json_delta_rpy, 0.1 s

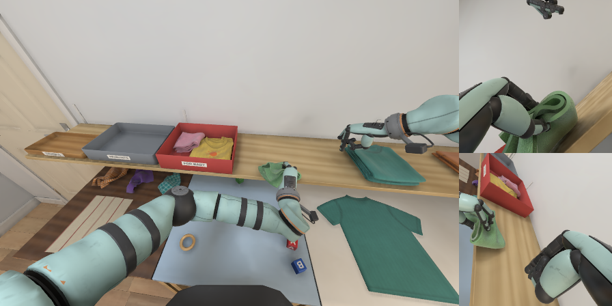R 456 -361 489, 14 10 -99, 75 64 17, 0, tips 18 37 67, 14 40 104, 5 37 63. L 461 -209 381, 82 -15 -56, -55 10 -83, 6, tips 12 -27 105, 17 -46 106, 2 -46 106. Base. Head 0 40. Camera 81 -4 793, 76 0 -65, 0 -100 0

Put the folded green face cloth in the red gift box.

{"right": {"position": {"x": -1.6, "y": -4.0, "z": -2.0}, "rotation": {"roll": 0.5, "pitch": -0.1, "yaw": -0.9}}, "left": {"grip": 0.00}}
